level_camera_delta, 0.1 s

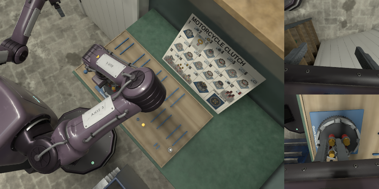R -152 946 312, 0 100 0, 71 0 70, 19. L -428 929 730, 0 100 0, -39 0 92, 110. Base. Camera 1056, 1 97 26, 100 -1 0

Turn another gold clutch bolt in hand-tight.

R500500500500443500500 L500500500500500500500 B500500500
